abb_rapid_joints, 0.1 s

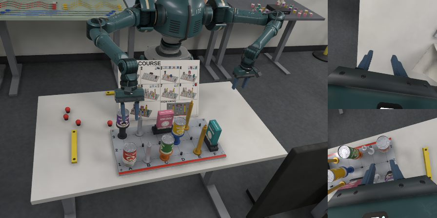R joints 92 57 -95 78 -98 65 24, 607 -397 198, 41 -1 -91, -3 -100 0, 41. L joints 106 57 -119 116 -89 73 57, 402 254 140, -1 0 -100, 1 -100 0, 52. Torso joints 423. Base. Camera 1367 -590 934, -70 31 -65, 30 95 12
T_ROB_R: MoveAbsJ [91.9,57.3,-94.7,77.6,-98.1,64.9,24.4], vmax, fine, tool0;
T_ROB_R: g_MoveTo 41.4;
T_ROB_L: MoveAbsJ [106.0,57.3,-119.1,115.8,-88.6,72.6,56.8], vmax, fine, tool0;
T_ROB_L: g_MoveTo 52.3;
Set_torso [422.7];
Set_base [0.0,0.0,0.0];

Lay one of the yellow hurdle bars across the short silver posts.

T_ROB_R: MoveAbsJ [90.3,62.1,-94.7,75.4,-95.7,62.7,17.1], vmax, fine, tool0;
T_ROB_L: MoveAbsJ [105.6,57.2,-119.3,115.7,-89.0,72.2,56.9], vmax, fine, tool0;
Set_torso [426.3];
Set_base [0.0,-0.2,0.0];
